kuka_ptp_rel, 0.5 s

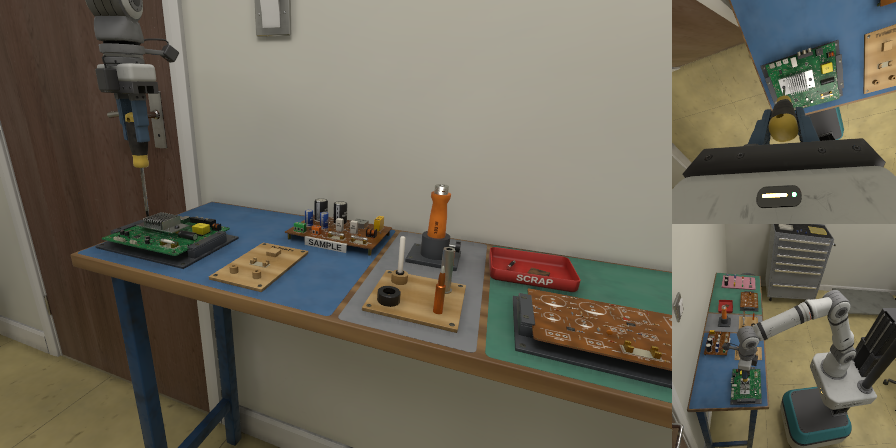R joints -11 23 87 0 69 -151, 606 102 207, 1 0 -100, -31 -95 0, 33. Torso joints 402. Base. Camera 11 -457 294, 91 26 -33, 28 -96 2

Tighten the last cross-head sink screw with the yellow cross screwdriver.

PTP_REL {A1 0.03, A2 0.18, A3 1.16, A4 -0.06, A5 -1.58, A6 22.25}
GRIP(23.8)
